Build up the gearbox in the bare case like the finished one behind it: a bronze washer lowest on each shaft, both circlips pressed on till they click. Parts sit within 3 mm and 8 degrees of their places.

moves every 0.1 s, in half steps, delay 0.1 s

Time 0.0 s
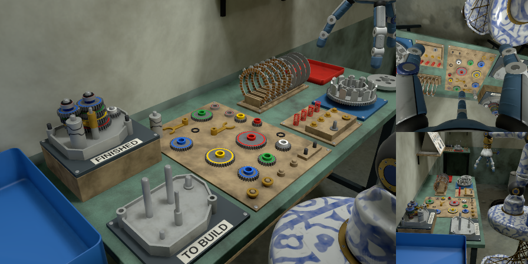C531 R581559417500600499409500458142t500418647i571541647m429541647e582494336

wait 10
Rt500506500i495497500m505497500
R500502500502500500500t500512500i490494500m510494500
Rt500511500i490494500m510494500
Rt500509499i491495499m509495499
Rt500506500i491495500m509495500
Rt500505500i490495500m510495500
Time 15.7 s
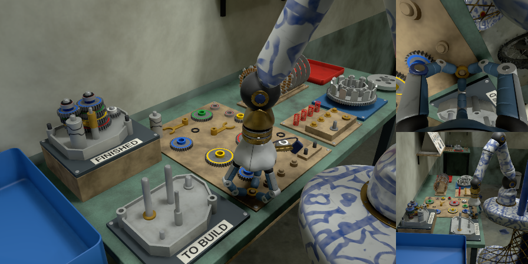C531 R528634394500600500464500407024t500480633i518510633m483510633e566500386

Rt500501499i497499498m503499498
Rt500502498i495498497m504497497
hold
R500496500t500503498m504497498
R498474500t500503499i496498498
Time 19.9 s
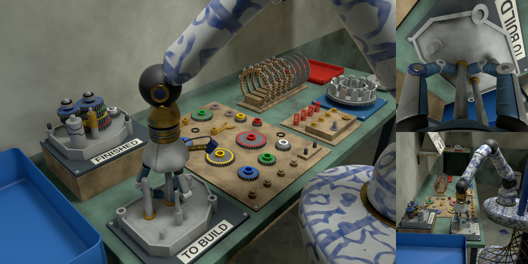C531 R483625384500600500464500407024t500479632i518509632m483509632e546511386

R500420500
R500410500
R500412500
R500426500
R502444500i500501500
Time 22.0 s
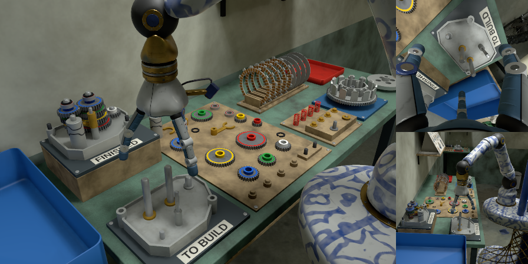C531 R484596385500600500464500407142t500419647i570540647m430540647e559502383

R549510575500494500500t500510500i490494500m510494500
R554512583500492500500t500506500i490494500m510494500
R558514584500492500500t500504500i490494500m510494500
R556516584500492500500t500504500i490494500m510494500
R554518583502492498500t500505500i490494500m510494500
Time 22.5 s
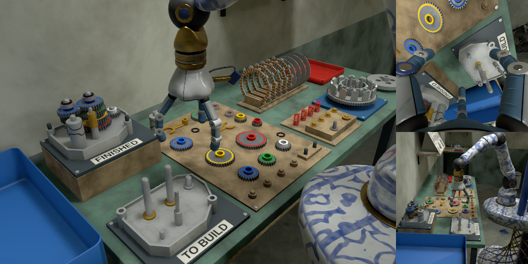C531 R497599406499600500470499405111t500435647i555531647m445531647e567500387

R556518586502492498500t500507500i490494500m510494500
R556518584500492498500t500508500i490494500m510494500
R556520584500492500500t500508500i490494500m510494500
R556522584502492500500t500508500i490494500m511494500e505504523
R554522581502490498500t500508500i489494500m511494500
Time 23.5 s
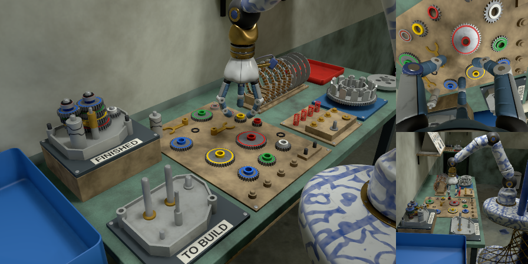C531 R526611452500600500486500401050t500460647i526515647m474515647e573503404

R552536579502494498500t500503499i494497499m506497499
R547540573502494498500t500502500i499499500m501499500
R537542555502496500500t500502499i499499499m501499499
R525538538502498500500t500507499i496498498m504498498
R512522518t500502500i501501500m499501500
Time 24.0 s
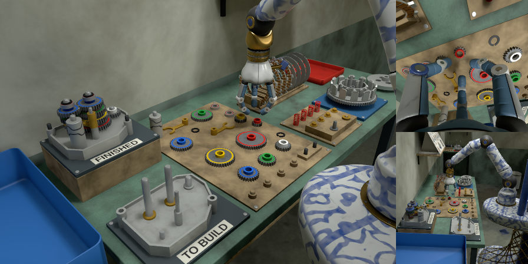C531 R539621473500600499492499400038t500470647i522513646m478513646e576511418

Rt500501500i499499500m501500500
R500500498i503502501m497502501
Ri502501501
R500502498
R501514496
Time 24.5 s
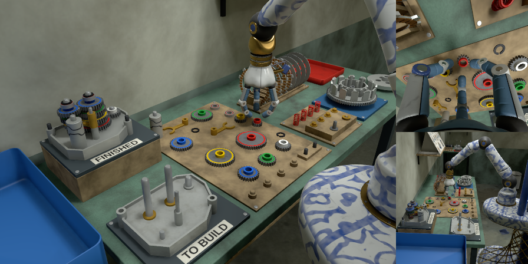C531 R541624475500600500492500400037t500473646i523513646m478513646e576513420

R503526494
R502530498
R502528498t500502501i497498500m502499501
R500522500t500504501i495497500m503498501
R500514500t500504500m504498500
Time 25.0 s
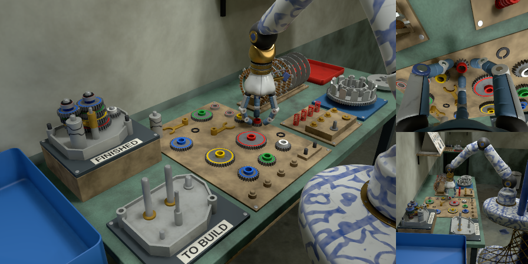C531 R541631474500600500492500400037t500473646i523513647m477513646e575515423

R500508500t500506500i495497500m505497500
Rt500506500i495497500m505497500
Rt500505500m505497500
Rt500501500i498499500m505497500
Rt500504498i495497498m505497498
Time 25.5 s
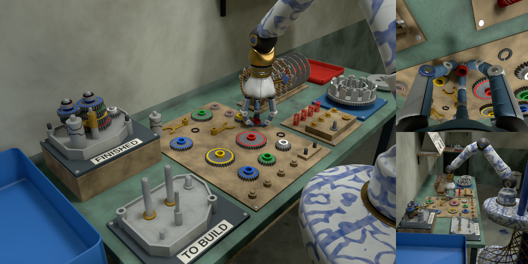C531 R541632474500600500492500400025t500480647i518510647m482511647e574515423

Rt500510496i488493494m512493494
Rt500515493i482490490m517490490
Rt500515493i481490490m517490490
R500500500i482490490
R500482498
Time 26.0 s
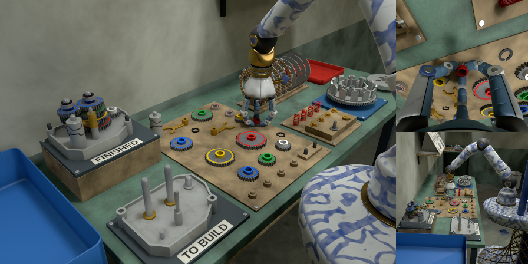C531 R541632474500600500492500400021t500482646i516509646m484510646e574516423

R495462491
R481446471
R464442451500502500500
R452448433500506500500
R445456422500506500500
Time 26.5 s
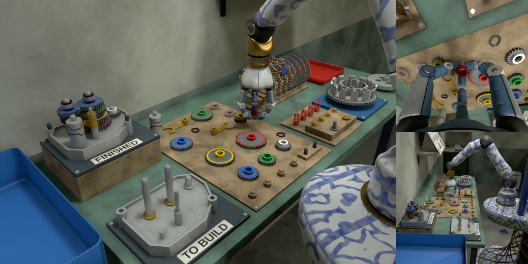C531 R537622468500600500492500400021t500482646i516509646m484510646e575510416

R442460418498506500500
R438464416498508500500
R438470416498510502500
R438472414498508502500
R438472414498508500500
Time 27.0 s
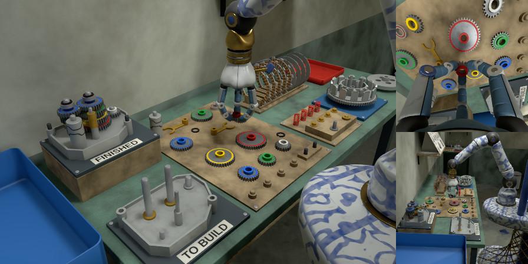C531 R521612445500600501484501401021t500482646i516509646m484510646e572503401

R438476414498508500500
R438478414498508500500
R438478414500508500500e480498467
R438480414500508500500e478500469
R436480413498508502500e477502475
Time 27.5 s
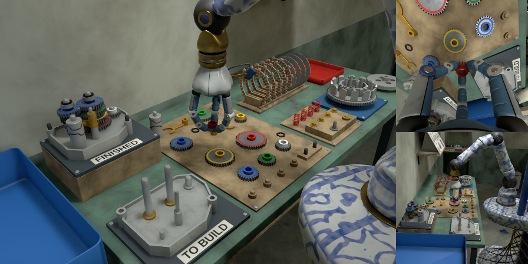C531 R505605421500600501476501403021t500482646i516509646m484510646e568500391

R438482414498508502500
R439484412498508502500
R439486412498508500500
R436486413500508500500
R437490411500508502500
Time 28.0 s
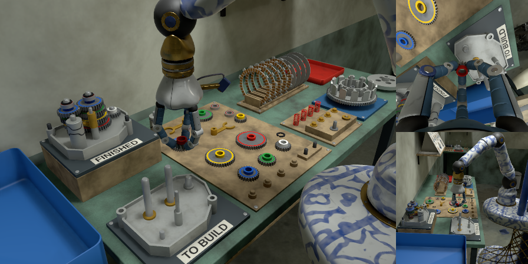C531 R488600397500600500469500405021t500482646i516509646m484510646e560502385

R440494416498506502500
R451500429
R462506447500502500500
R481506471
R495502491
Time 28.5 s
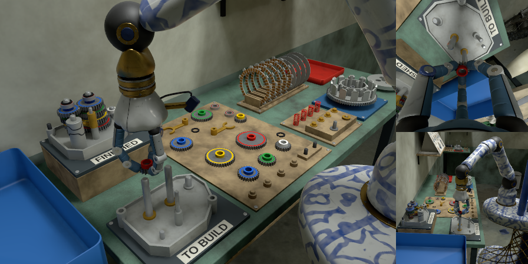C531 R473599376500600500464501407021t500482646i516509646m484510646e549508380

R500498500498500502500
hold
hold
R502508502
R501518504
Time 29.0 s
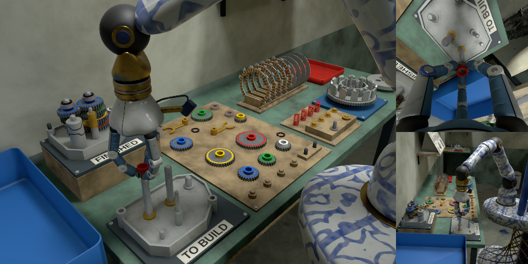C531 R473600374500600500464500407021t500482646i516509646m484510646e549508380

R500520502
R500520500
R500536500502500502500
R500554502
R500560500500500500500
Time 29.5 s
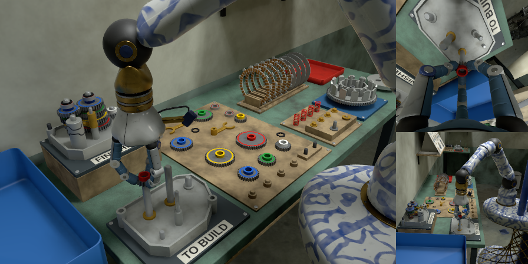C531 R473606375499600500464500407021t500482646i516509646m484510646e547509381

R500560500
R500562502
R500558502
R500538500
R500516500
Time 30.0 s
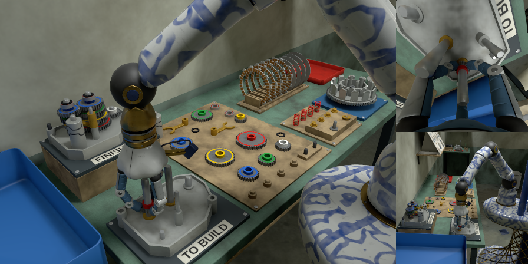C531 R473623375500600500464500407021t500482646i517509646m484510646e540515382

R500504500
hold
Ri483489490m516489491
hold
Rt500511495i487492493m512491493
Rt500504498i495497498m504497498
R500498502t500499500i500501500m500501500
Rt500499500i501501500m499501500
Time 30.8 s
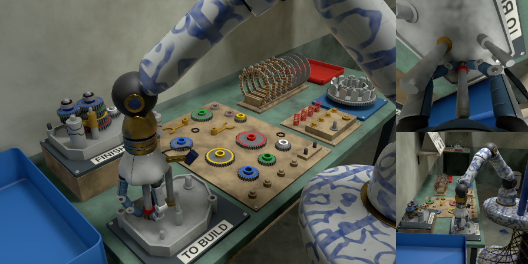C531 R473625375499600500464500407023t500481647i517509647m483510646e539516382

R500492500t500498500i501501500m499501500
R500474500t500498500i501501500m498501500
R500452500t500495500i503502500m496502500
R502424500m497501500
R502406500t500498500i501501500
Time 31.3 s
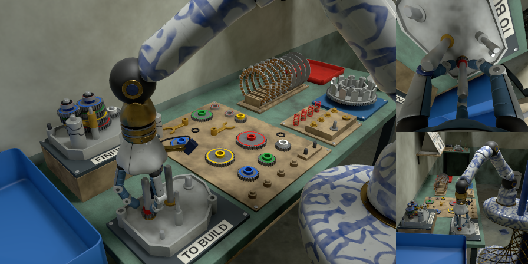C531 R473618375499600500464500407030t500477647i520511647m480513647e542513382

R504414502t500494500i505503500m495502500
R509434509t500489500i509506500m490505500
R524460529t500484500i514508500m486508500
R544480554t500483500i516509500m484509500
R557496572t500482500i516509500m484509500
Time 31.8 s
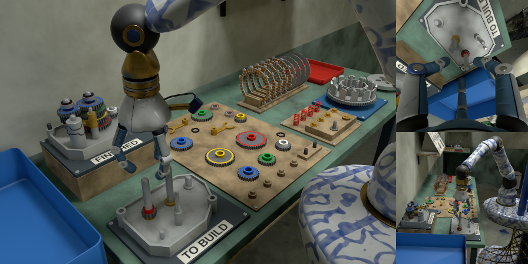C531 R477600380499600500464500407057t500463647i531518647m469518647e551506382

R566506583t500485500i514508500m486508500
R570512585
R570514585
R568518585
R568522585
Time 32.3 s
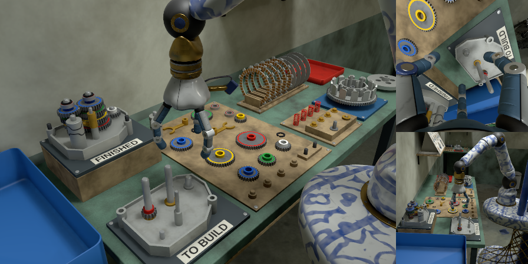C531 R495602403499600500464499407093t500445647i547527647m453527647e564501386

R568524585e521494511
R568524585
R568528583
R570530584
R568532583
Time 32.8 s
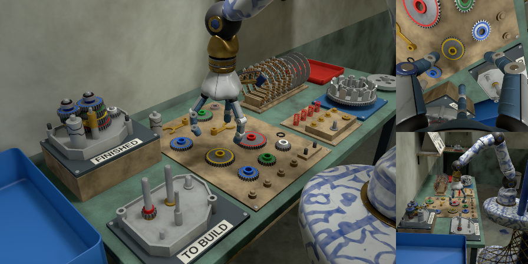C531 R513610426499600499464499407093t500445647i547527647m453527647e570500391

R564534581
R565538579
R561544574502500498500
R549544561
R533540541
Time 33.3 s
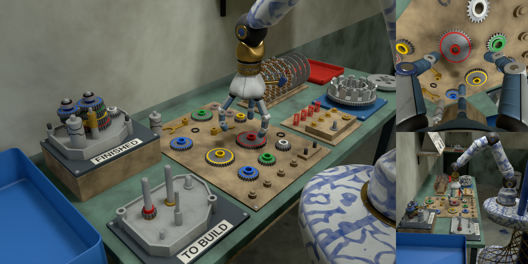C531 R530620448499600499464499407093t500445647i547527647m453527647e572503403

R516524520
hold
R500500500
hold
R500502498
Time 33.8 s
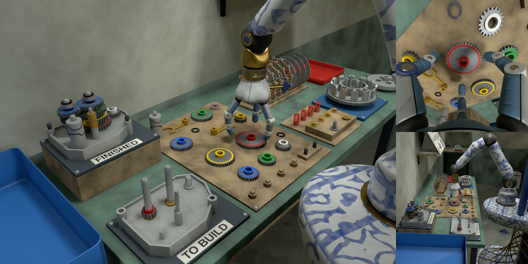C531 R533625452500600500464500407093t500445647i547527647m453527647e572506408

R502512496
R505524495
R504528497
R502526498t500503500i498499500m502499500
R500522500t500505500i496498500m504498500
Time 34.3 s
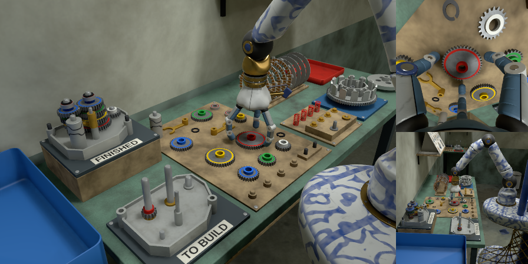C531 R534630451500600500464500407093t500445647i547527647m453527647e571507409

R500516500
Rt500504500i496498500m504497500
R500504500t500504500i496498500m504497500
Rt500504500m504497500
Rt500500499i496497500m504498500
Rt500499500m504498500
Rm500500499
Ri495498500
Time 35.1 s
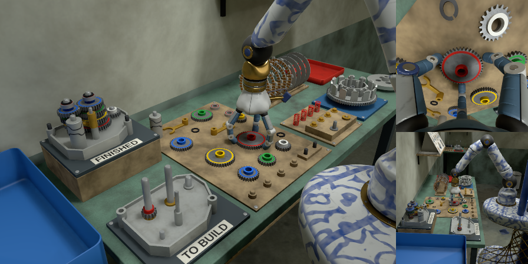C531 R534632451500600499464499407084t500450647i544525646m458524646e570508411

Ri495498500
hold
Rm500500501
hold
hold
Ri496497500
Ri496497501
hold
Ri496497501
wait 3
Ri496498500
R500500500500500500500i499500500
Rt500504499i495497499m505497499
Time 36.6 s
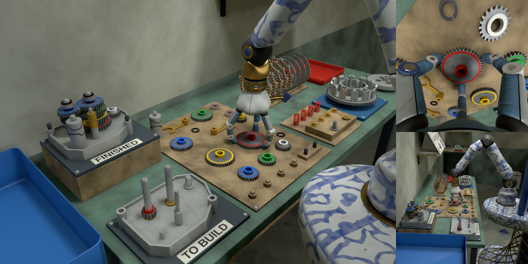C531 R534632451500600499464499407082t500450647i542524647m457525647e570508411

hold
Ri496497499
Ri496498500
Rt500502500i498499500m502499500
Rt500500501i500501500m499500500
Rt500499500i501501500m499501500
Rt500498500i502501500m498501500
Rt500497500i502501500m498501500
Rt500496500i503502500m497502500
Rt500496500i506503500m496503500
hold
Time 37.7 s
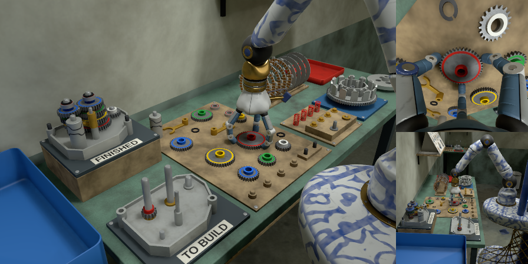C531 R534632451500600499464499407085t500448647i542525646m456525646e570508411

hold
hold
R500492500
R500480502502500500500
R500468502
